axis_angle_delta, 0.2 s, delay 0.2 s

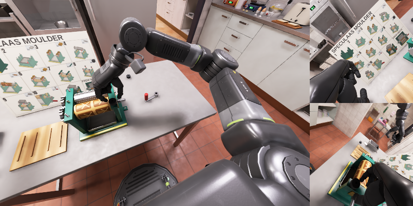R 425 -3 958, -1 0 -100, 1 100 0, 20, tips 16 23 124, 15 72 125, 6 44 74, -10 41 66, -22 40 59. L 513 378 1012, 0 0 -100, -98 19 0, 17, tips 17 -24 106, 17 -69 107, 6 -44 74, -10 -40 66, -21 -40 59. Base. Camera 141 -32 1266, 53 -29 -80, -40 -91 6

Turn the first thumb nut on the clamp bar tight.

right position: -2.0 0.7 0.0; rotation: -0.38 -0.90 -0.22 0.3; gripper: 1.9; thumb: 0.0 0.0 0.0; index: 0.0 -0.2 0.0; middle: 0.0 0.0 0.0; ring: 0.0 0.0 0.0; little: 0.0 0.0 0.0
left position: -0.1 0.0 0.1; gripper: 1.8; thumb: 0.0 0.0 0.0; index: 0.0 0.0 0.0; middle: 0.0 0.0 0.0; ring: 0.0 0.0 0.0; little: -0.1 0.0 -0.1
base: 0.0 0.0 0.0
